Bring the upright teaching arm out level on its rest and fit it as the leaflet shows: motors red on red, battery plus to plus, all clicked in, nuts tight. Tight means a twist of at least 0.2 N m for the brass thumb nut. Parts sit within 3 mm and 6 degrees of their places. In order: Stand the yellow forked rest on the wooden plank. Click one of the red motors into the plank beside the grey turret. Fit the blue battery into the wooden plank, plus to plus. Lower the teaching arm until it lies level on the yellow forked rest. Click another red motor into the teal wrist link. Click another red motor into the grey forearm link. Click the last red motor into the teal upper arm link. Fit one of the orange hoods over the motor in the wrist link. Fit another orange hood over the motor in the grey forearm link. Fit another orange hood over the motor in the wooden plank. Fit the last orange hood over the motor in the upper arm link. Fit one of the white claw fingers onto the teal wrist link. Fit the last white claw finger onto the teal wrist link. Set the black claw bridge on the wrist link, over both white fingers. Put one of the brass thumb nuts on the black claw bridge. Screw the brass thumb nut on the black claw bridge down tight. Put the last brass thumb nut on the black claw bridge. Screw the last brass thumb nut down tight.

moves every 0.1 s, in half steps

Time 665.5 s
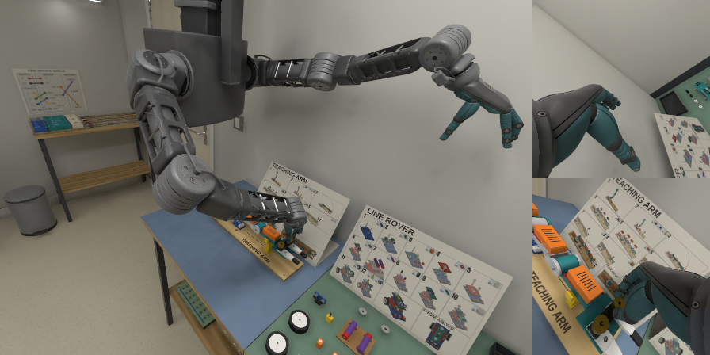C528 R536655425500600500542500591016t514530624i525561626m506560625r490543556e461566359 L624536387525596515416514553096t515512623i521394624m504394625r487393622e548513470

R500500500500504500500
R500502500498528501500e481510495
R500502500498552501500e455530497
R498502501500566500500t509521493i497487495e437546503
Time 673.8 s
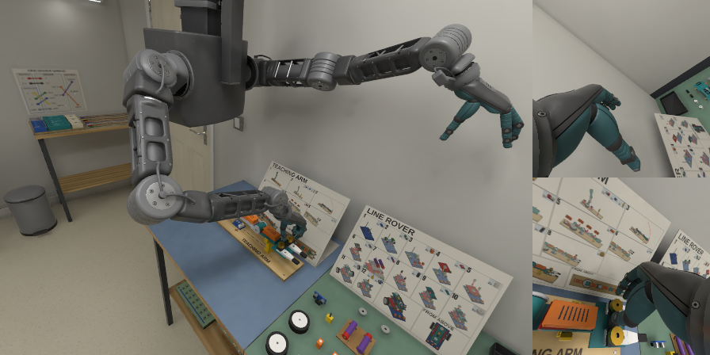C528 R536652424501600500591500541037t513520624i525572625m505573625r490542559e443581363 L624536387525596515416514553096t515512623i521394624m504394625r487393622e548513470

R472440484500488500500t502496500i499505500r500499505
R451436470501480502500t501500500r500499505
R427448455501470502500r500499505e453430435
R411464447501464502500r500499503e440420435
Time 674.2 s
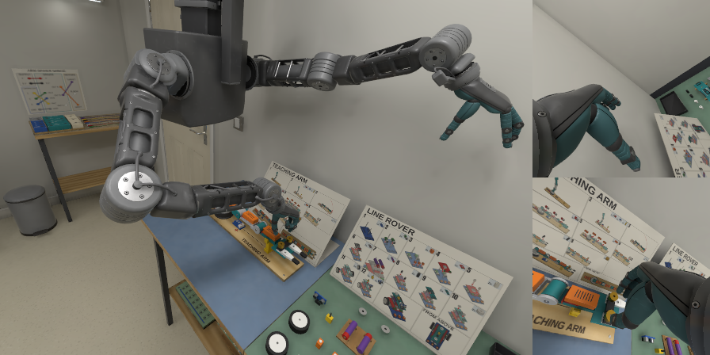C528 R524641418500600500584500555041t515519624i524574625m506574625r490541565e436571353 L624536387525596515416514553096t515512623i521394624m504394625r487393622e548513470

R405470442500462500500e432416441
R404472445501462502500
R408474447501464502500
R421478453501468502500
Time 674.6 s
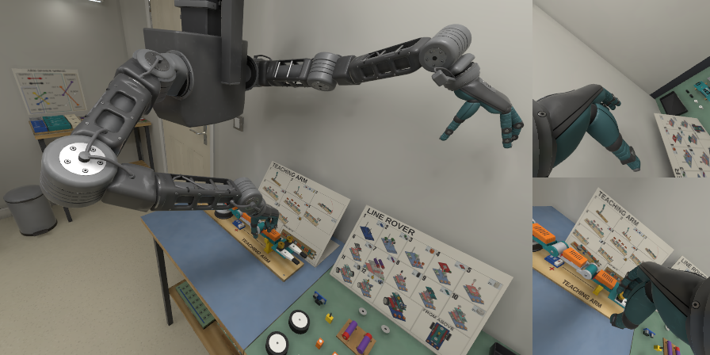C528 R505635406501600500567500574040t515519624i524574625m506574625r490540566e422555343 L624536387525596515416514553096t515512623i521394624m504394625r487393622e548513470

R439484464501474502500
R459488476501482502500
R480494487
hold
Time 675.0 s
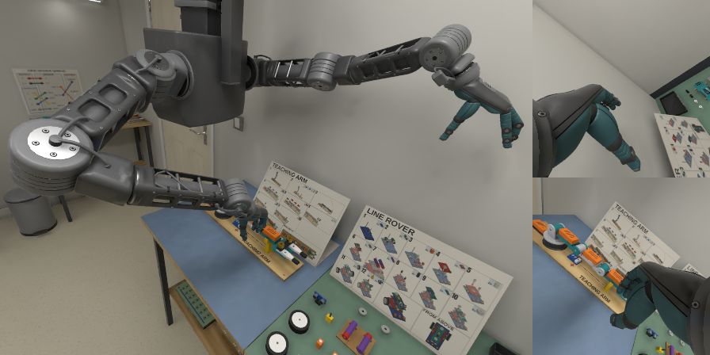C528 R498633402500600500559500581040t515519624i524574625m506574625r490540566e414548342 L624536387525596515416514553096t515512623i521394624m504394625r487393622e548513470

hold
hold
hold
hold
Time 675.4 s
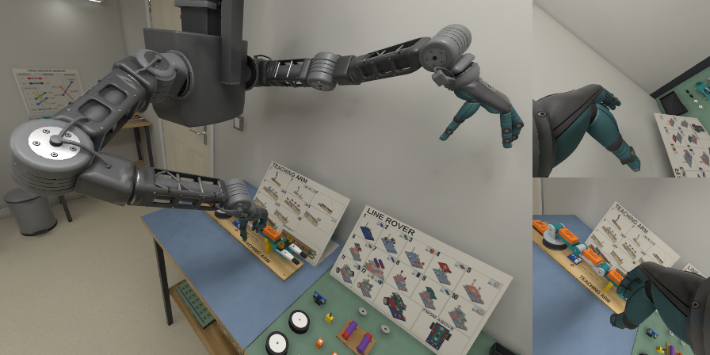C528 R498633402500600500559500581040t515519624i524574625m506574625r490540566e414548342 L624536387525596515416514553096t515512623i521394624m504394625r487393622e548513470

hold
hold
hold
hold
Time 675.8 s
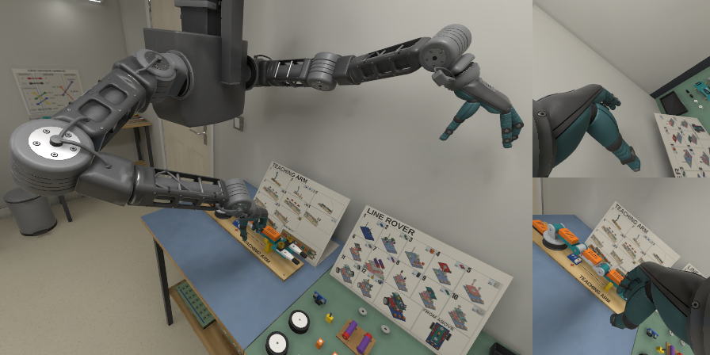C528 R498633402500600500559500581040t515519624i524574625m506574625r490540566e414549342 L624536387525596515416514553096t515512623i521394624m504394625r487393622e548513470

done
